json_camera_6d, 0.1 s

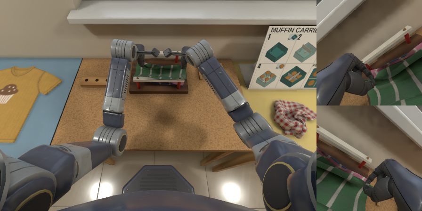R 119 -194 701, -4 38 93, 8 -92 38, 0, tips 16 38 123, 17 53 124, 6 45 63, -10 43 56, -22 42 51. L -79 -206 708, 6 38 92, -7 92 -37, 0, tips 15 -37 124, 18 -52 125, 6 -45 63, -10 -43 56, -22 -42 51. Base. Head 0 60. Camera 622, 0 -50 -87
{"right": {"position": [0.119, -0.194, 0.701], "rotation": [-0.996, -0.091, -0.005, 0.082, -0.922, 0.377], "gripper": 0.000, "thumb": [0.016, 0.038, 0.123], "index": [0.017, 0.053, 0.124], "middle": [0.006, 0.045, 0.063], "ring": [-0.010, 0.043, 0.056], "little": [-0.022, 0.042, 0.051]}, "left": {"position": [-0.079, -0.206, 0.708], "rotation": [0.996, 0.038, -0.084, -0.067, 0.925, -0.375], "gripper": 0.000, "thumb": [0.015, -0.037, 0.124], "index": [0.018, -0.052, 0.125], "middle": [0.006, -0.045, 0.063], "ring": [-0.010, -0.043, 0.056], "little": [-0.022, -0.042, 0.051]}, "base": [0.000, 0.000, 0.000], "head": [0.001, 1.049]}

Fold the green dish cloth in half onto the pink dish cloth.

{"right": {"position": [0.120, -0.208, 0.725], "rotation": [-0.996, -0.094, 0.000, 0.090, -0.947, 0.307], "gripper": 0.000, "thumb": [0.017, 0.049, 0.119], "index": [0.019, 0.043, 0.120], "middle": [0.006, 0.045, 0.063], "ring": [-0.011, 0.043, 0.056], "little": [-0.021, 0.041, 0.051]}, "left": {"position": [-0.077, -0.220, 0.731], "rotation": [0.996, 0.039, -0.082, -0.063, 0.948, -0.313], "gripper": 0.000, "thumb": [0.016, -0.052, 0.119], "index": [0.019, -0.039, 0.119], "middle": [0.006, -0.044, 0.063], "ring": [-0.010, -0.042, 0.056], "little": [-0.021, -0.042, 0.051]}, "base": [0.000, 0.000, 0.000], "head": [0.001, 1.049]}
